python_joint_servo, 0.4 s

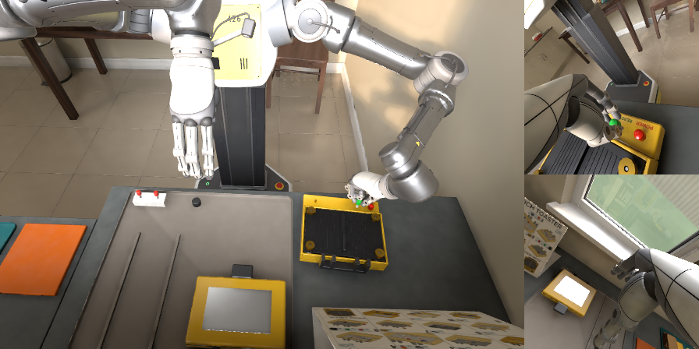R joints 106 40 -67 98 -104 94 -100, 561 39 443, 0 0 -100, 100 0 0, 104, tips 9 -10 133, 25 112 135, 7 113 135, -11 113 131. L joints 20 74 -31 112 109 -93 -102, 404 416 73, 0 0 -100, 73 68 0, 8, tips 16 -38 134, 26 -62 135, 6 -63 135, -11 -46 60. Torso joints 723. Base. Camera 949 150 836, -64 -3 -77, -4 100 0
right.servo_j([1.858, 0.692, -1.161, 1.707, -1.813, 1.636, -1.748])
right.gripper.move(0.104)
right.move_thumb(0.009, -0.010, 0.133)
right.move_index(0.025, 0.112, 0.135)
right.move_middle(0.007, 0.113, 0.135)
right.move_ring(-0.011, 0.113, 0.131)
left.servo_j([0.346, 1.292, -0.533, 1.959, 1.899, -1.631, -1.780])
left.gripper.move(0.008)
left.move_thumb(0.016, -0.038, 0.134)
left.move_index(0.026, -0.062, 0.135)
left.move_middle(0.006, -0.063, 0.135)
left.move_ring(-0.011, -0.046, 0.060)
torso.move(0.723)
base.move(0.000, 0.000, 0.000)

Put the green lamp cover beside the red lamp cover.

left.servo_j([0.343, 1.289, -0.537, 1.963, 1.887, -1.626, -1.779])
left.gripper.move(0.000)
left.move_thumb(0.017, -0.048, 0.131)
left.move_index(0.025, -0.057, 0.133)
left.move_middle(0.007, -0.057, 0.133)
